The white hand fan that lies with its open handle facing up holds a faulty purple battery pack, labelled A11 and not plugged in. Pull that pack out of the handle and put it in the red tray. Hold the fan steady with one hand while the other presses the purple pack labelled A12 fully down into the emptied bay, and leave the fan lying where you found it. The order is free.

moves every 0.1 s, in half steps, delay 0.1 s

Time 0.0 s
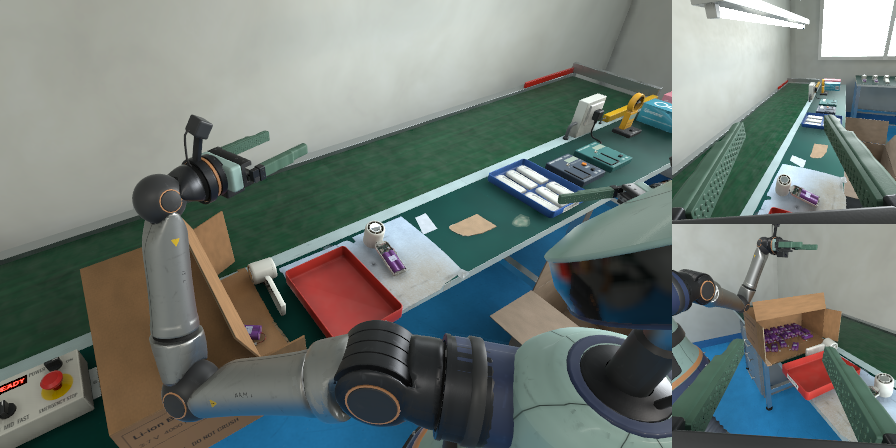C540 R605616396401509492493511599080e669645338 L477584410563507578578495437080e444643329

hold
R500494500 L500496500
R500482500e500482500 L500484500e500484500
R500468500e500466500 L500466500e500466500
R500454500e500456500 L500454500e498454501
R500450500e501456502 L500450500e497452503
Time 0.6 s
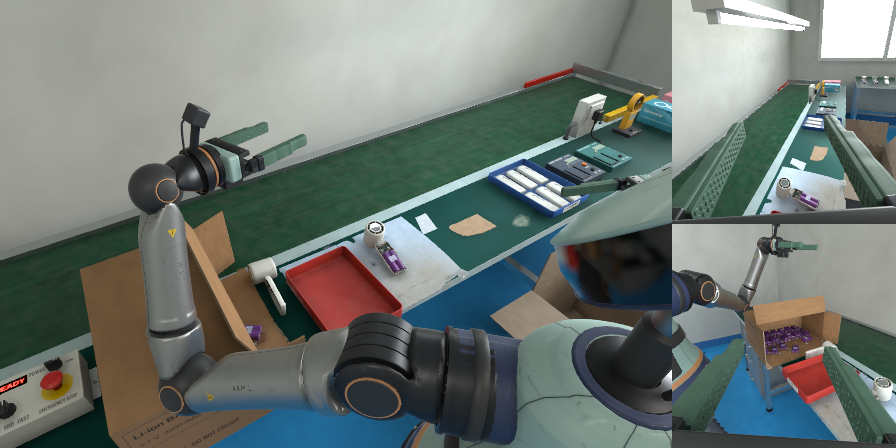C540 R605611396401509492493511599080e669641339 L477578410563507578578495437080e444639329

R500454500e501458502 L500454500e499456503
R500460500e500460500 L500460500e500460500
R500460500e500460500 L500460500e500460500
R500462500e500462500 L500462500e500462500
R500464500e500464500 L500464500e500464500
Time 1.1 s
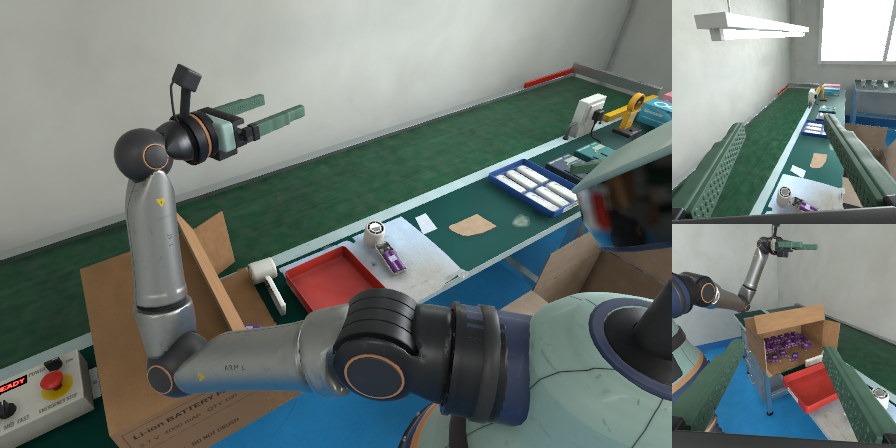C540 R605598396401509492493511599080e670630339 L477566410563507578578495437080e444627330

R500466500e499464498 L500466500e501466497
R500478500e499470496 L500478500e505474496
hold
hold
hold
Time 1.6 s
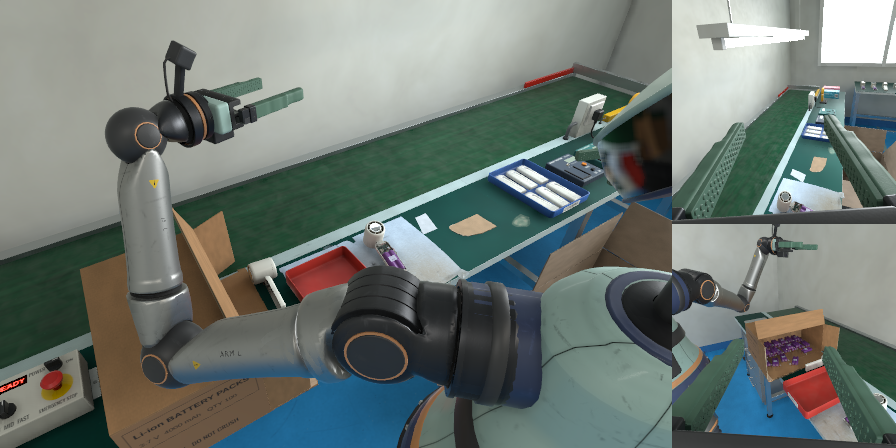C540 R605593396401509492493511599080e669622338 L477561409563507578578495437080e444620329

hold
hold
L508518514488500498480
L518540529476500494500
L530562548471502488500
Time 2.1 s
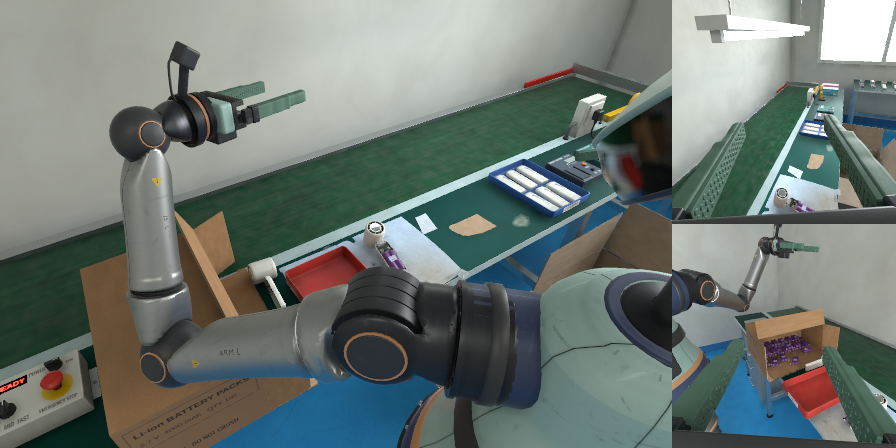C540 R605592396401509492493511599080e669622338 L478563412563511577578490438076e444619329

L541578559474506484500
L544584562476508482500
L546586561476510482500
L551584559474510484500
L555586558471508486500
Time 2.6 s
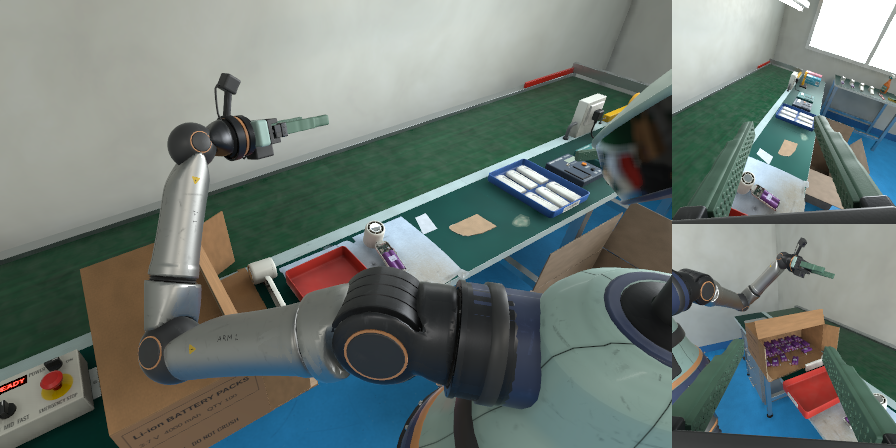C540 R605592396401509492493511599080e669622338 L489585428570519569570464438060e444618329

L556584553467506487500e488452524
L554576545466504490500
L543560532471502497500
L534542521478502498500
L527532515480500499500
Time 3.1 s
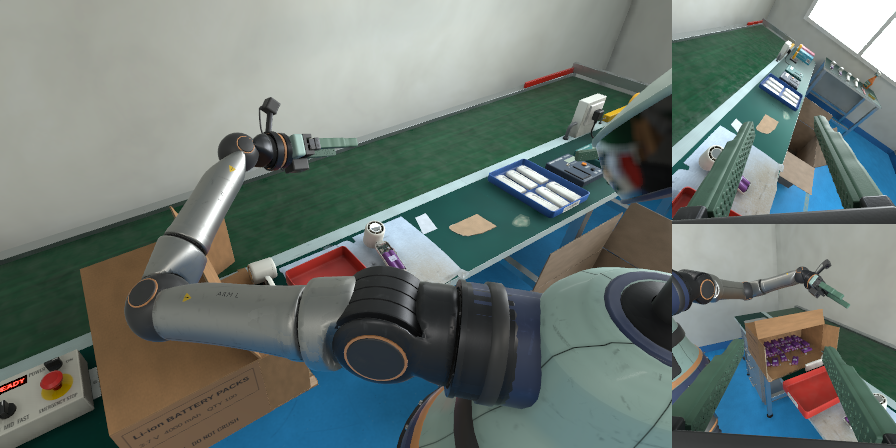C540 R605593396401509492493511599080e669622338 L503605440575531558563441449060e441605337

L520528512483498500500e500464517
L517524510486498501500e506498521
L518522508486500501500e512524525
L525530509481500506500
L542550514469496508500
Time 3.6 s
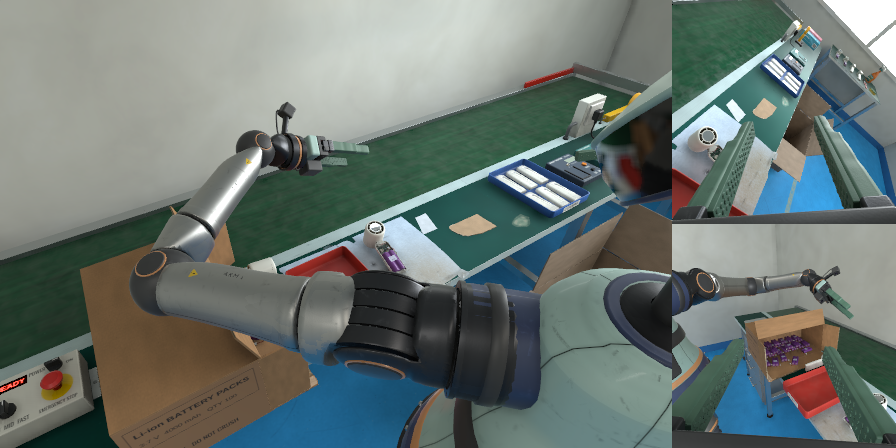C540 R605592396401509492493511599080e669622338 L508612443575540553564434460060e442600343

L556570517458490514500
L562584516454484525500
L565594511455476533500
L558600509464470540500
L548602507476466544500
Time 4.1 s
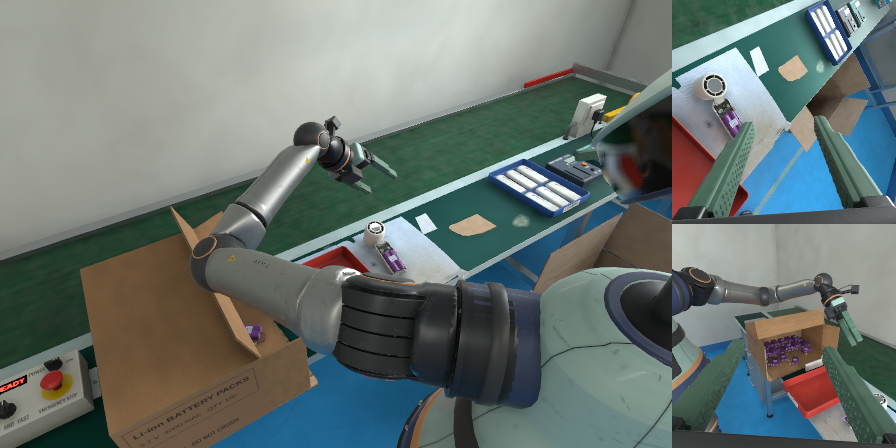C540 R605593396401509492493511599080e669622338 L523634447556572541580440496060e454609361

L542606507491464547500
L533606508504466548500
L526606507513466549500
L522604506517466549500
L515600505518468546500
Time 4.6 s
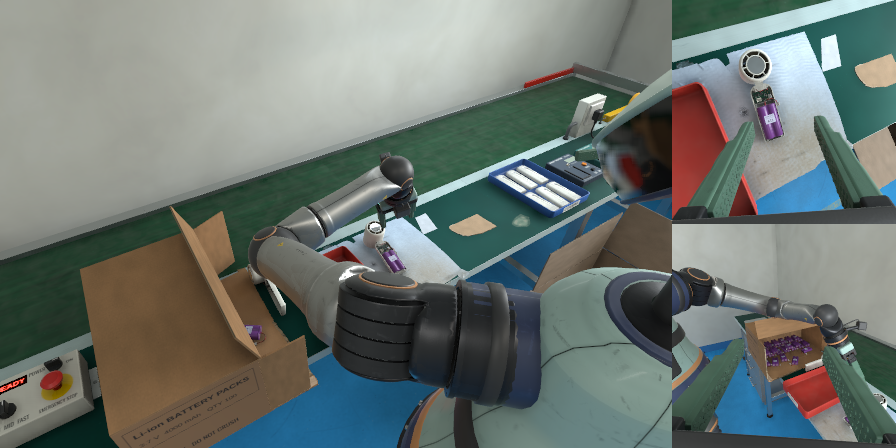C540 R605592396401509492493511599080e669622338 L533664449505587549594479526060e472617374

L508580503517472536500e579532520
L502556499510478526500e559512518
L498530501505484513500e536498514
hold
hold
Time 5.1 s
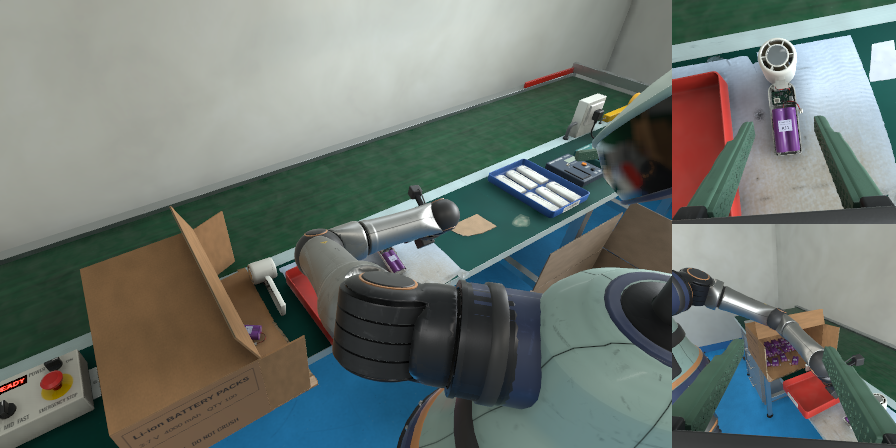C540 R605592396401509492493511599080e669622338 L535680449473579555589499545060e490624380

L499502498498500501500
hold
hold
L498524507500498500478e507500502
L496546512e513498506
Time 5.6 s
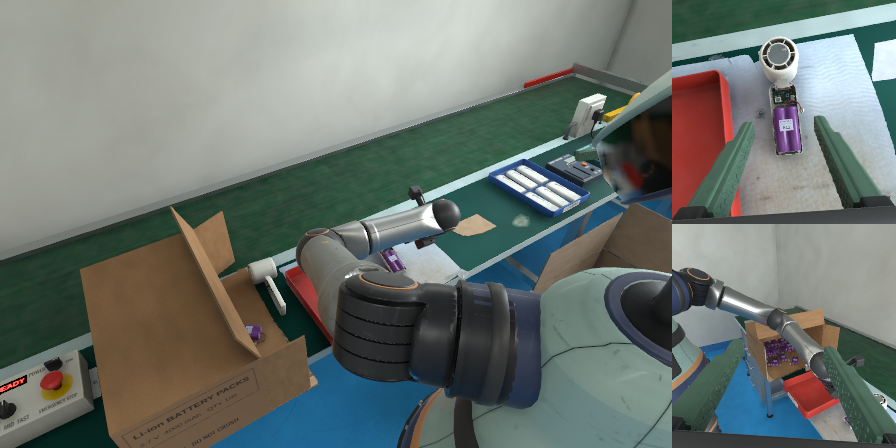C540 R605592396401509492493511599080e669622338 L535680449473579554589500545060e491624380

L494556513500498500500e515498505
L493554514e517500504
L496544510e515504500
R500500500 L497536508
L499520503
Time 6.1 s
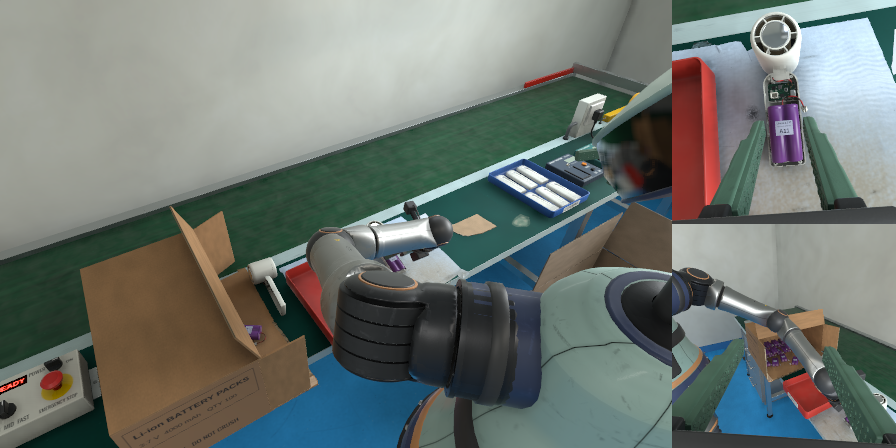C540 R605592396401509492493511599080e669622338 L533694453472579554589500546038e495624381

hold
hold
hold
L499504503
L499508503
L501510502
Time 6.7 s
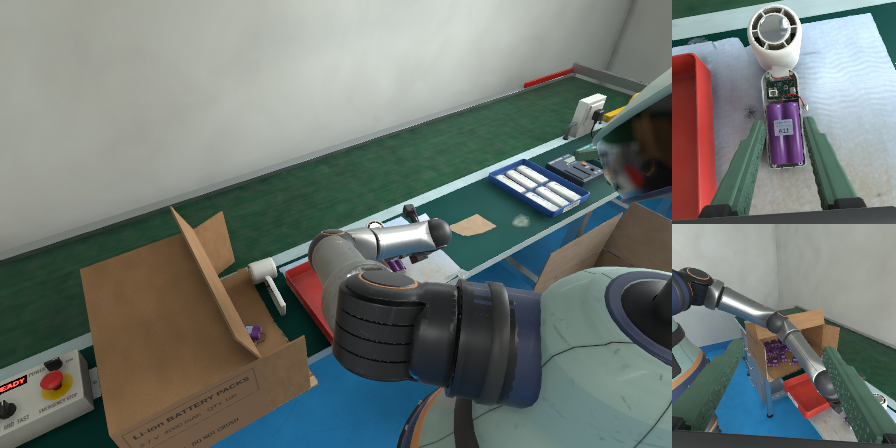C540 R605592396401509492493511599080e669622338 L533696453472579554589500546038e496625380

L501510502e506496504
L499510503e505492507
L499510503e504494505
L499510503
L500500500
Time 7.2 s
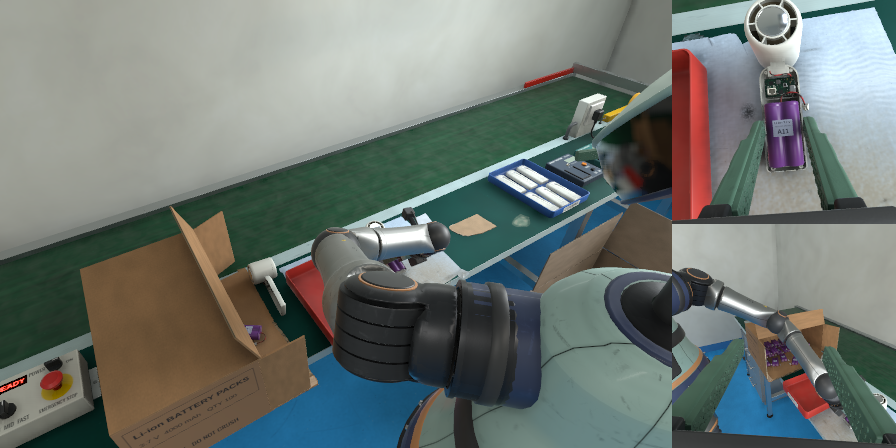C540 R605592396401509492493511599080e669622338 L533699454472579554589500546038e498624381

hold
hold
hold
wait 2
L500502500500498500462
hold
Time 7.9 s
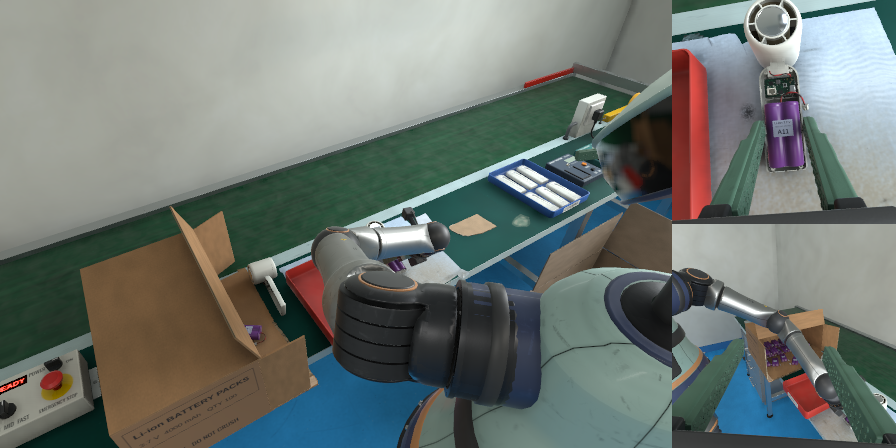C540 R605592396401509492493511599080e669622338 L533699454472579554589500546038e498624381

hold
hold
L499490503
L496476506
L497464508
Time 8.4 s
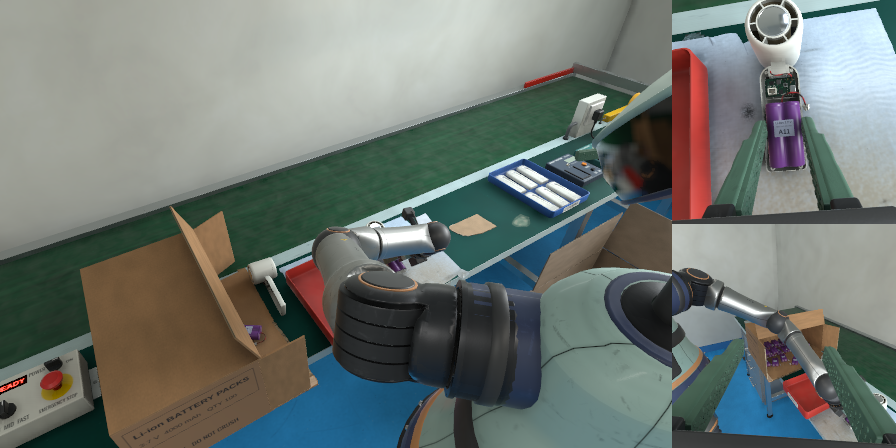C540 R605592396401509492493511599080e669622338 L533698454471579554588500547035e498624381

L498458505500502500500
L494440502496508500500
L484430493492516501500
L458442469486534501500
L431468446480548499500
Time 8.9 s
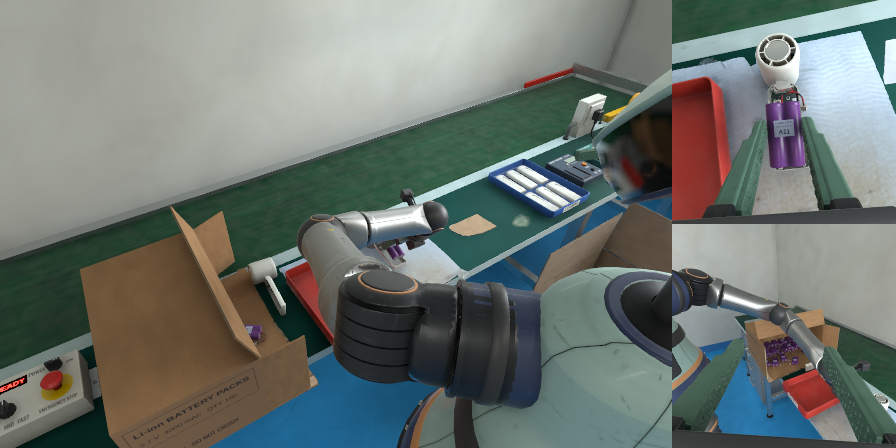C540 R605592396401508492493511599080e669622338 L531684454475581553591501541035e490617383

L413486433480554497500
L412502430482554498500
L416524430486554497500
L426540439490552496500
L451558457494538496500
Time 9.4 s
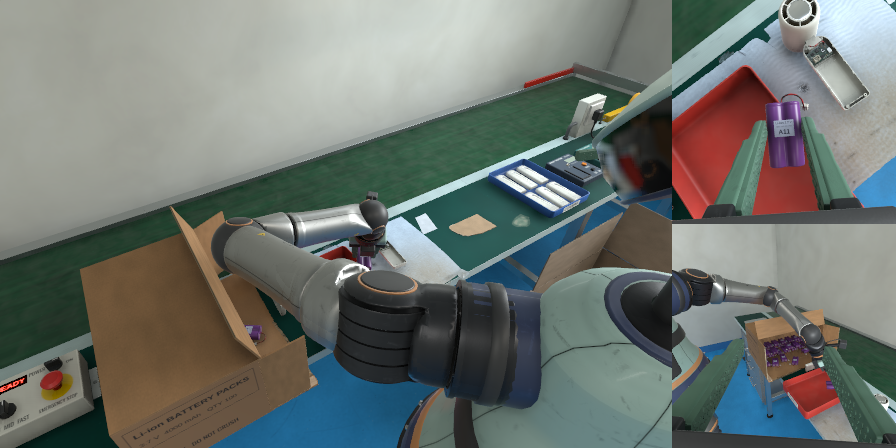C540 R605592396401508492493511599080e669622338 L510682437500589546600503494035e458607366

L477568479497524497500
L490562491497514499500
L496546495500508500500
L497534497500506500500
L499524498
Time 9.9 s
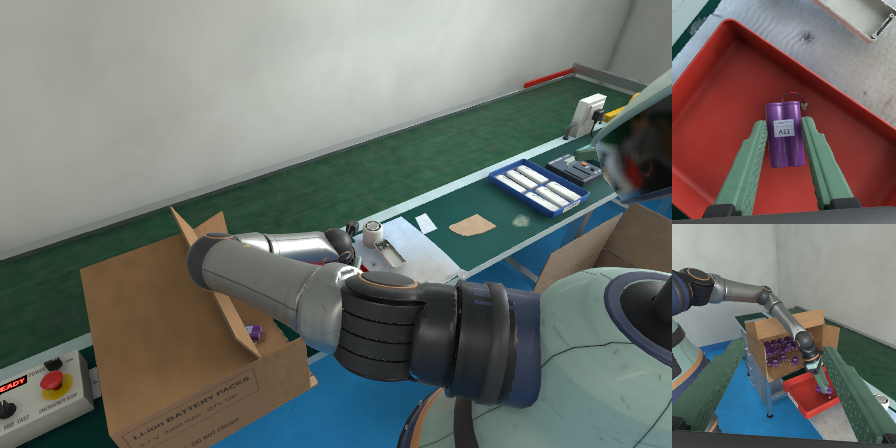C540 R605592396401509492493511599080e669622338 L503697431512590542596500471035e454609360

L499512498500502500500
hold
hold
hold
R487510510492506486476 L500500500500500500518
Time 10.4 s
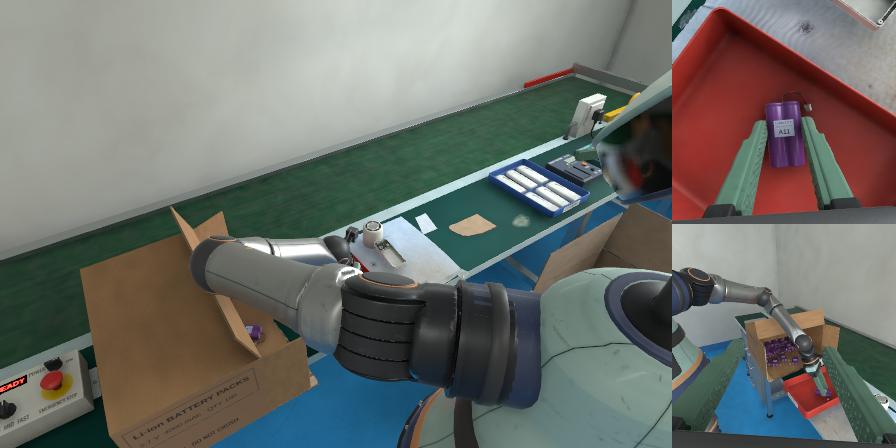C540 R605592396401509492493511599080e669622338 L503700430513590541595500469035e454610360

R469522521484514470500 L500496500
R443536535476520460500 L498474501
R421550551470524456500 L496448500499502503500e488470496
R411556557470526456500 L483428490497518520500
R409558558470530458500 L465422477494534539500
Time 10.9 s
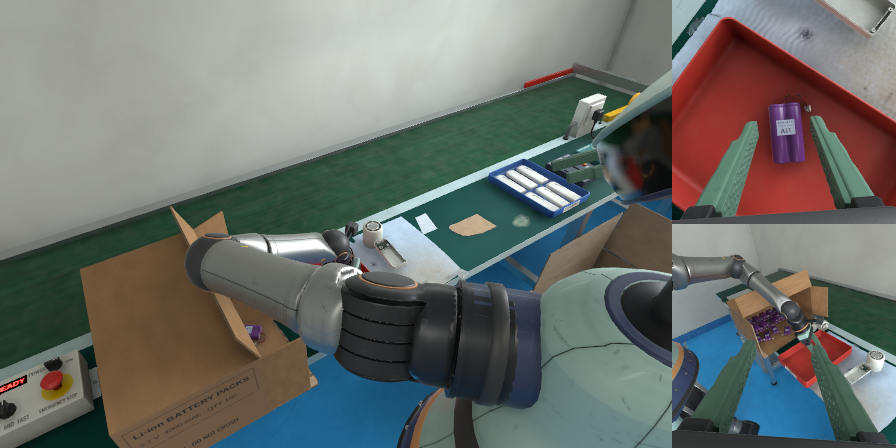C540 R593600403406535502512528595056e668615344 L502695430513590541595501469053e453607360

R412558554474536461500 L446444461491542549500
R411560557478540461500 L428470449487546555500
R413564558486544465500 L419490442483548554500
R415564557496544469500 L416496441479548551500
R417564557508540477500 L416496439473548547500
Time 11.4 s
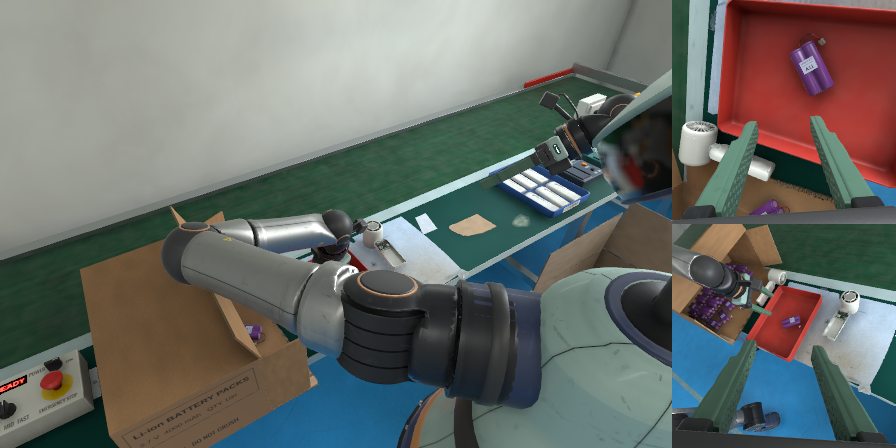C540 R569617419429568518553536577056e653603357 L487682419486594532568533435053e448599355

R417564557518536484500 L415496437468548543500
R419568556524532490500 L415494437463548538500
R423568554531526492500 L417494438459548533500
R428570552536524492500 L423498447458544530500
R439564546535524495500 L434508459460540524500
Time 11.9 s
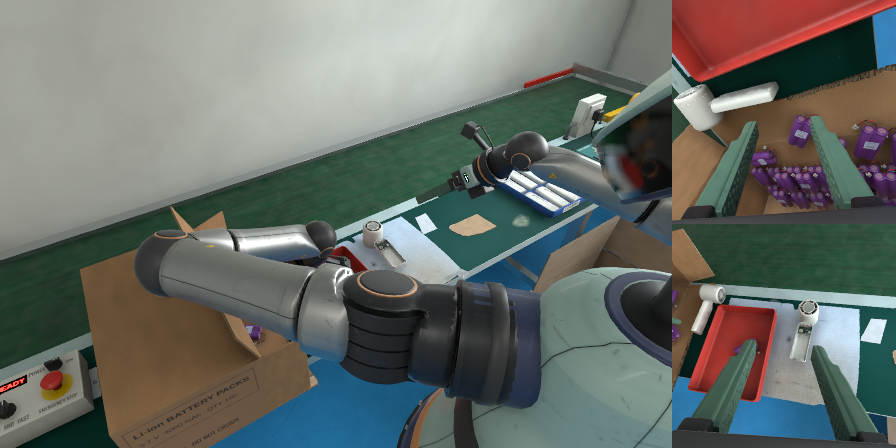C540 R548635435450571550579514559056e633603362 L464681401461591515518524404053e443595346

R458552534527520498500 L454514475469530519500
R478534521516516498500 L477514490481518512500
R494520511508510499500 L492508497490508506500
R497508503 L497502499
hold
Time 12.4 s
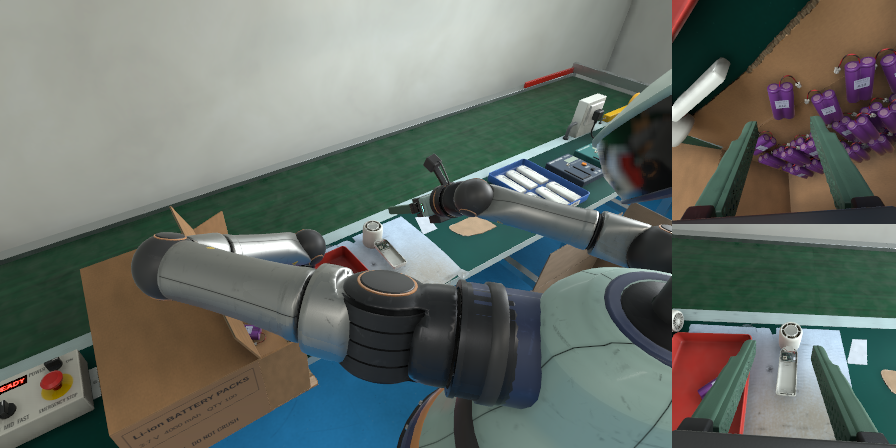C540 R538647443463560570588500547056e619610361 L453683395450587504493500400053e443596346

hold
L491518504
L479536506
L471548507
L469554508
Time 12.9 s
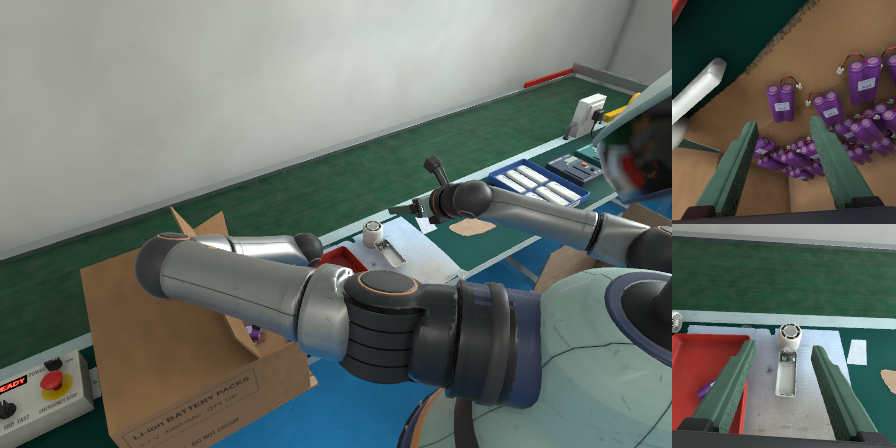C540 R538647443463560571588500547056e619610361 L451687395450586503493500400053e444597347

L470554505
L473548502
L479536502
L486526501
L492514501
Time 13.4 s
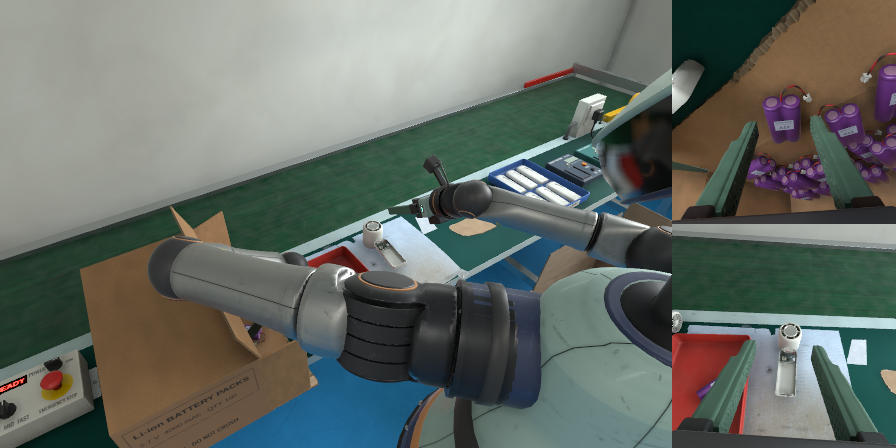C540 R538647443463560571588500547056e619610361 L443700397450586503493500400053e445601350

L498504501
hold
L500500500
hold
L500504500
L498508501
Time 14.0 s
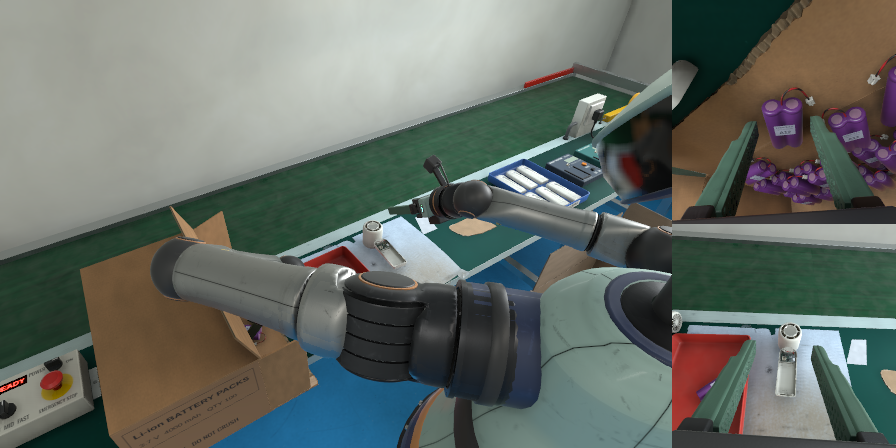C540 R538647443463560571588500547056e619610361 L442702397450586504493500400053e446601350

L498512501
L500510500
L500500500
hold
hold
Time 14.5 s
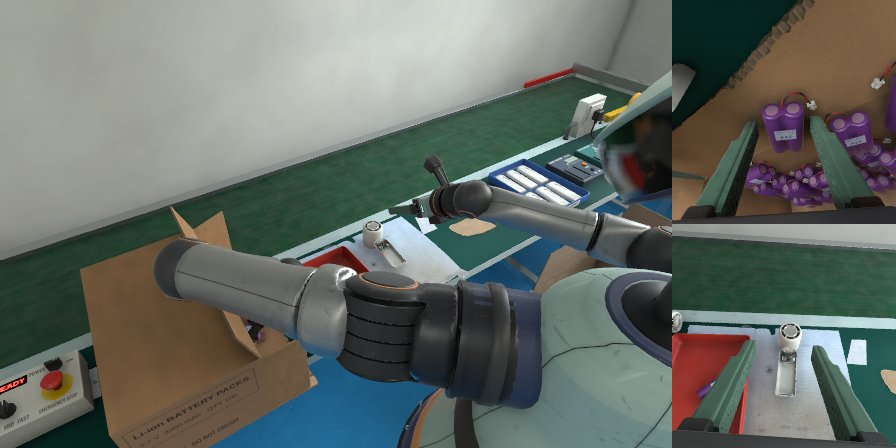C540 R538647443463560571588500547056e619610361 L442703397450586504493500400052e446602351

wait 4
L502494499
L502490499
L500492500
hold
hold
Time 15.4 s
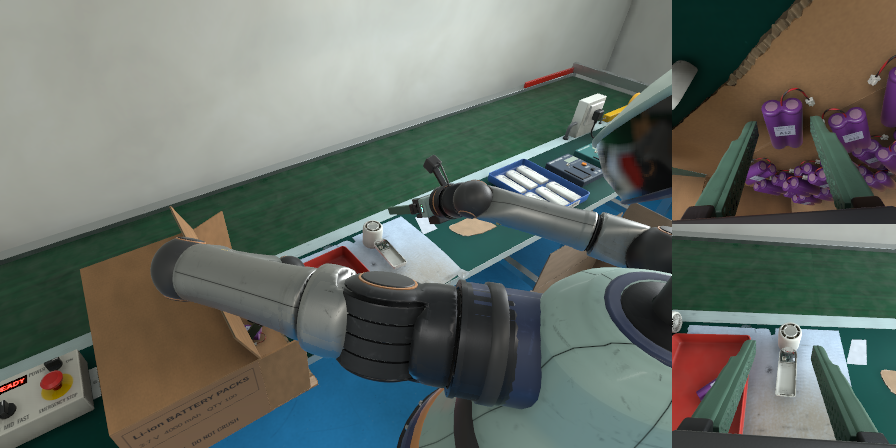C540 R538647443463560571588500547056e619610361 L442702397450586504493500400053e446602350

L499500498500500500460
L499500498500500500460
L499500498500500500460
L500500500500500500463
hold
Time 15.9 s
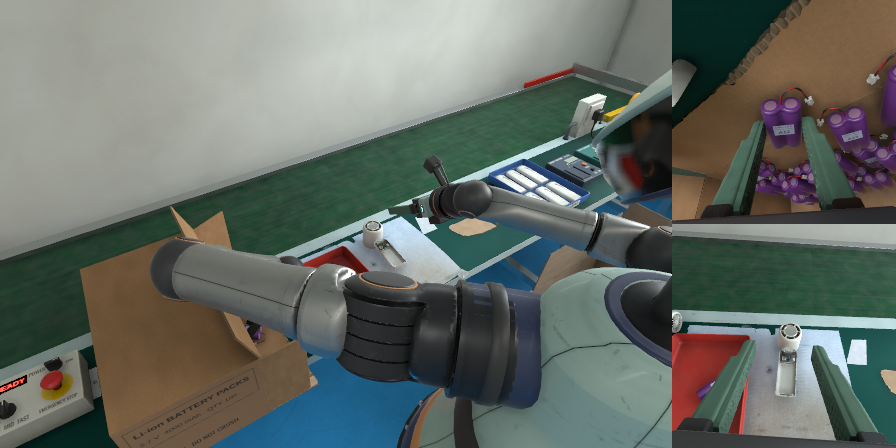C540 R538647443463560571588500547056e619610361 L442702397450586504493500400036e446601350

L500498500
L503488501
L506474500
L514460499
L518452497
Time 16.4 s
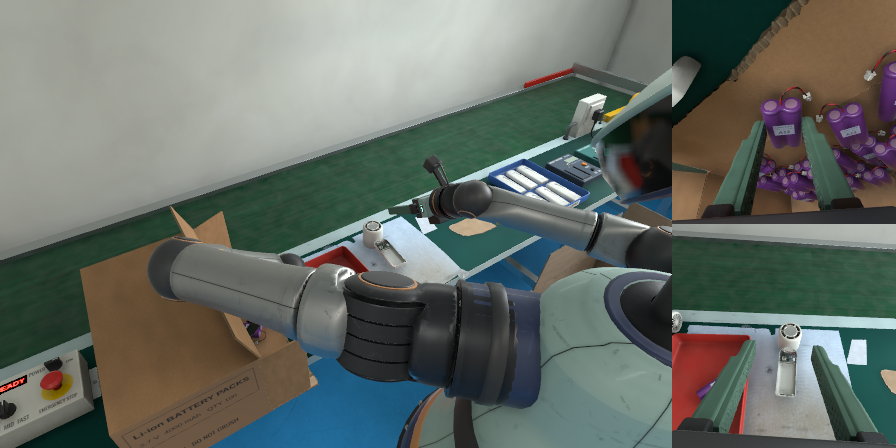C540 R538647443463560571588500547056e619610361 L443699397450587504492500400036e445600349

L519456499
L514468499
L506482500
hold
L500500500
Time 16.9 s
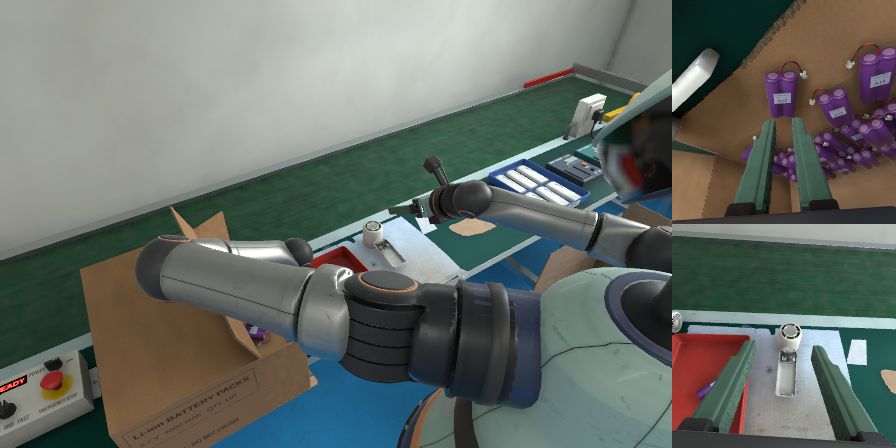C540 R538647443463560571588500547056e619610361 L446690396450586504493500400011e443597347

hold
L500500500500500500540
L498502501500502500540
L498506501500502500540
L497510499500502500540
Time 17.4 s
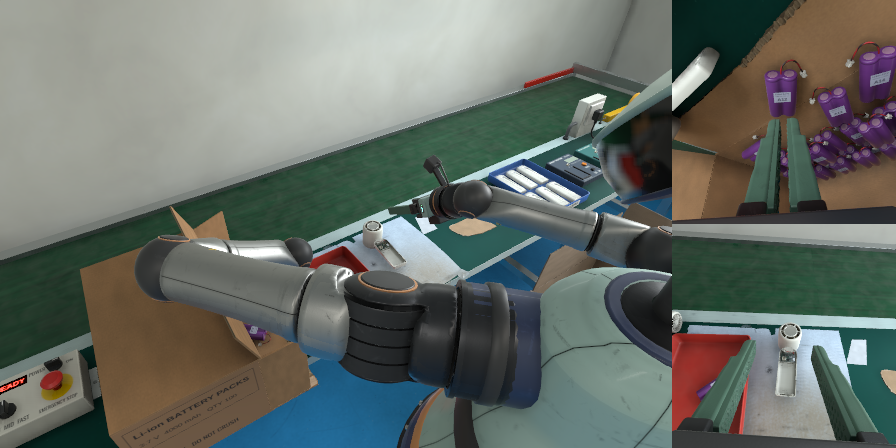C540 R538647443463560571588500547056e619610361 L446690396450586504492500400010e443597346

L498512501500504500534
L496514501500504500500
L498516501500504500500
L498518501500504500500
L498520501
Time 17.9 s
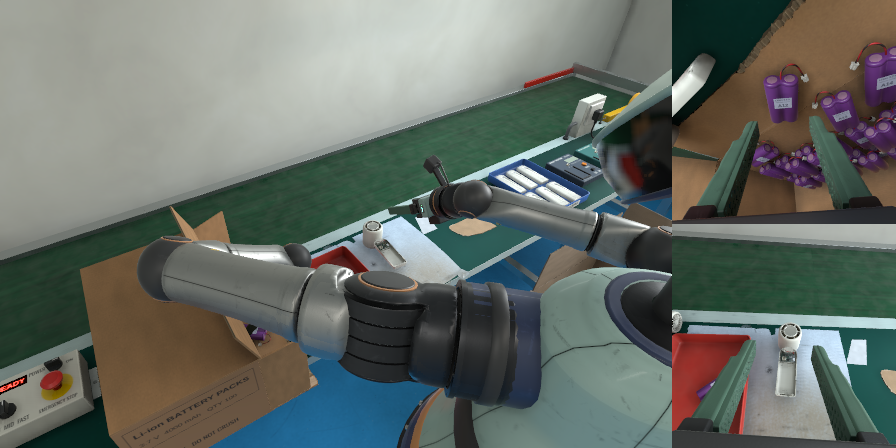C540 R538647443463560571588500547056e619610361 L446693397450586505489500401053e444598347

L500522500500502500500
L500522500
L500522500500502500500
L500522500
L500518500
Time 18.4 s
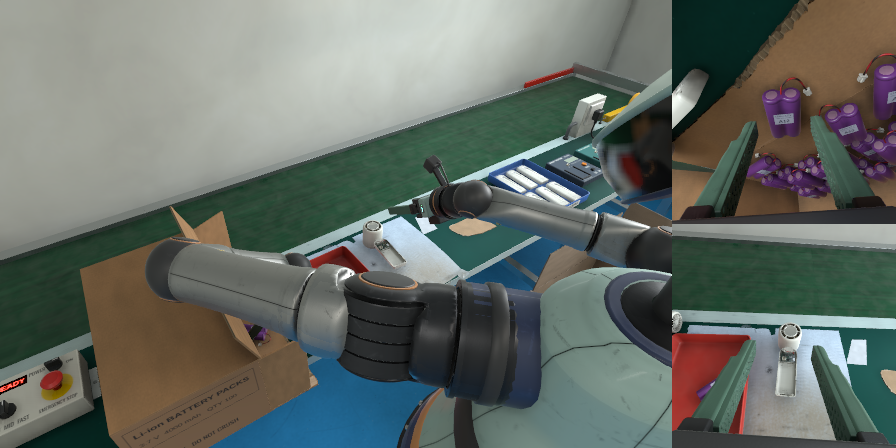C540 R538647443463560571588500547056e619610361 L445699397450586506487500401053e445601349

L500514500
hold
hold
hold
L500500500500500500460
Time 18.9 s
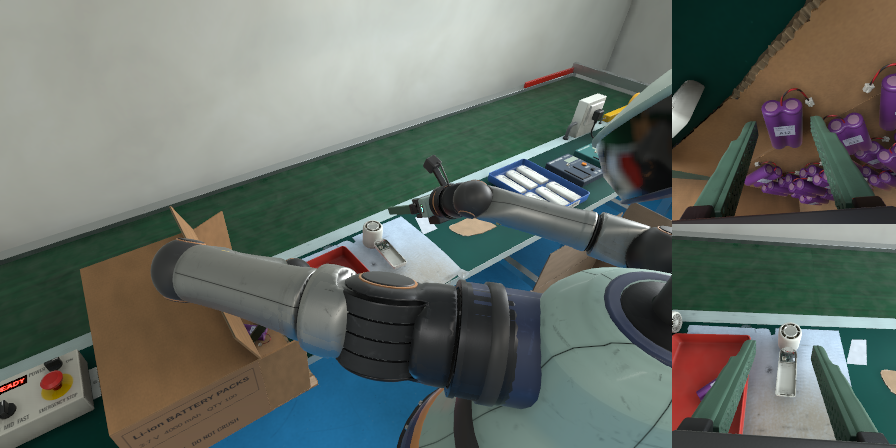C540 R538647443463560571588500547056e619610361 L445702397450586506487500401053e446602350

L498500501500500500460
L498500501500500500460
L499500498500500500461
hold
L500500500
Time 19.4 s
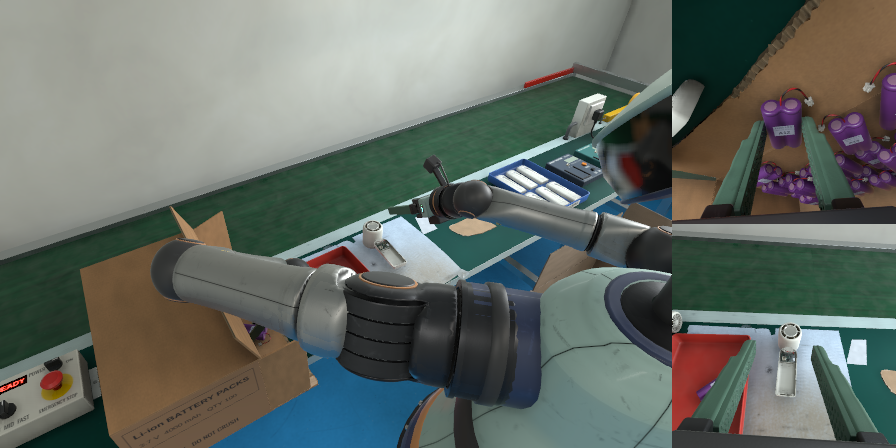C540 R538647443463560571588500547056e619610361 L445702397450586506487500401036e446602350

hold
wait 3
L502494499
L504482499
L508468499
L514456499
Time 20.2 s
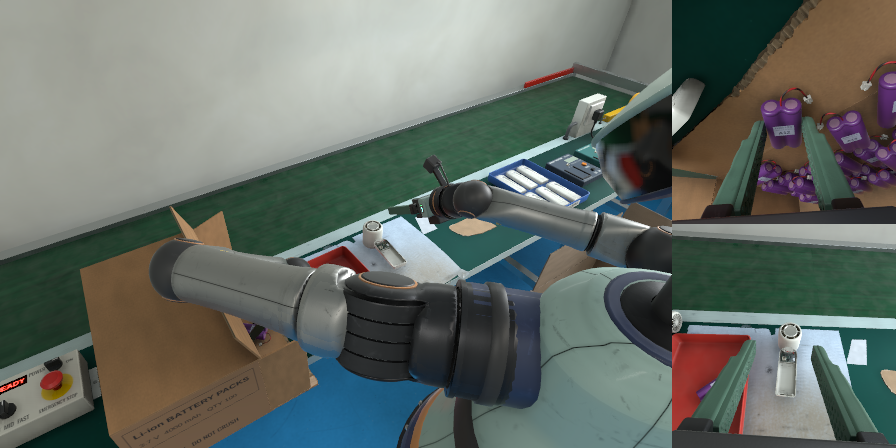C540 R538647443463560571588500547056e619610361 L446700396450586506487500401036e445601350

L519452499
L516458498
L510472498
hold
L502498499
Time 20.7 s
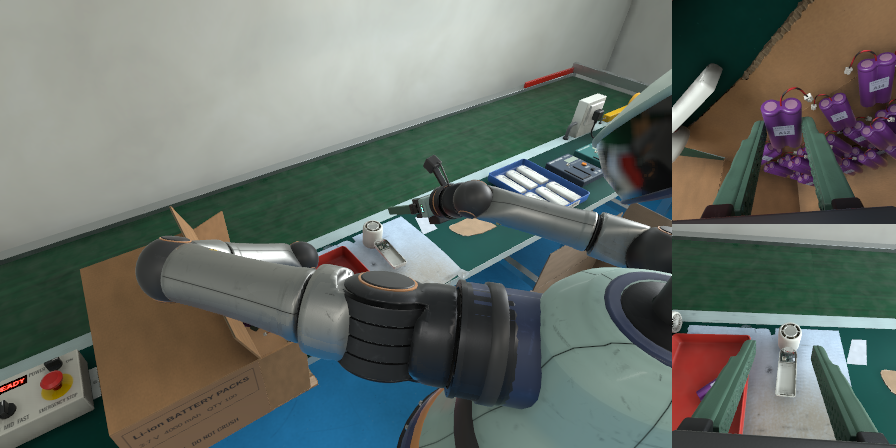C540 R538647443463560571588500547056e619610361 L450690396450586507487500401036e443598347

hold
hold
hold
L511480500505486496500
L525460503510468492500
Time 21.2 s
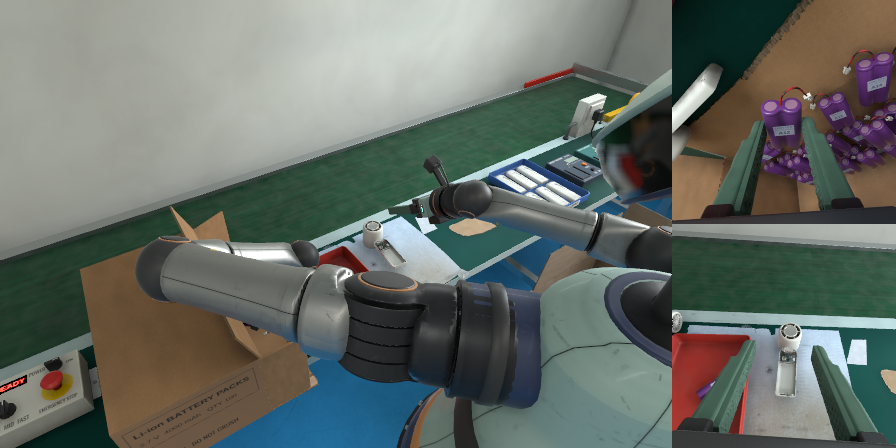C540 R538647443463560571588500547056e619610361 L450690396450586506487500401036e443598347

L540448510510450492500
L553444515508438493500
L561446523507432495500
L563452529506430500500
L566456530504430500500e543510565
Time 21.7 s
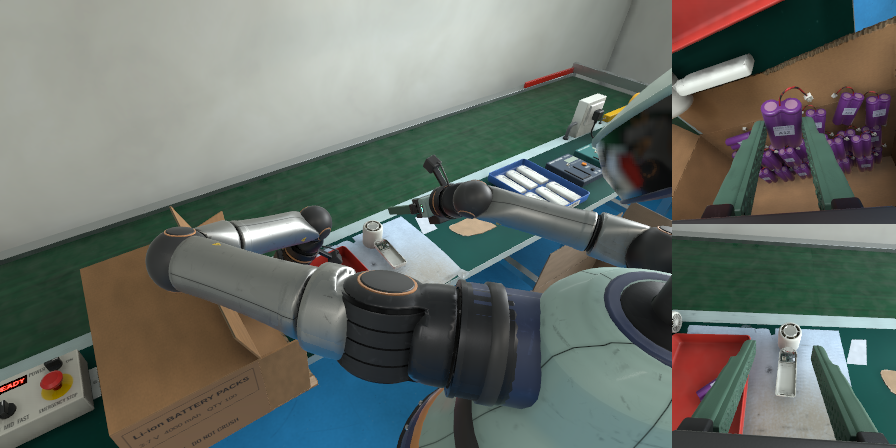C540 R538647443463560571588500547056e619610361 L461677399457590492534508406036e446598352

L566458530504432499500e543502558
L568456531506430498500
L568456531505432496500
L573454533507432495500
L572454534509432494500
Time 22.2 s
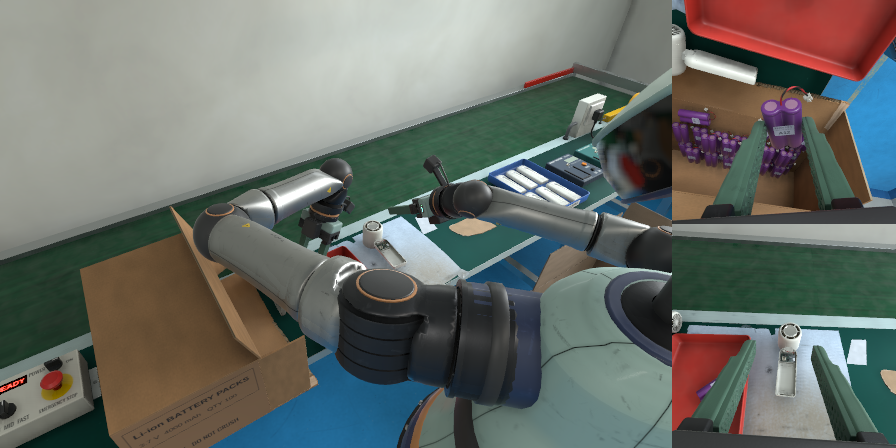C540 R538647443463560571588500547056e619610361 L480665408472591471585509447036e457599368

L572454534512432491500
L570452537511432489500
L570454537511432489500
L570460537507434491500
L559472530502444493500
